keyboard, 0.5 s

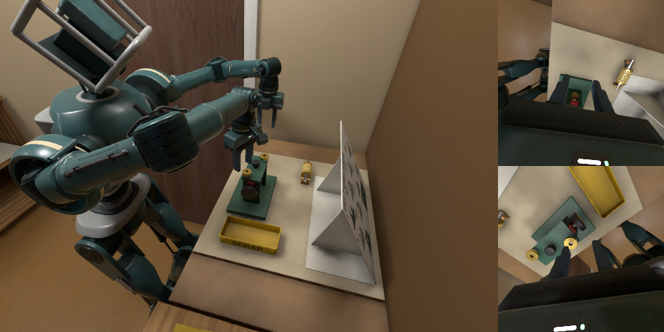R -9 494 628, 0 100 0, -66 0 -75, 42. L 76 496 883, 1 100 0, 97 -1 -25, 42. Base. Camera 715, 1 63 78, 100 -2 0

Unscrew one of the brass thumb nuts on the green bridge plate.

R> d12 f10 w18 e43
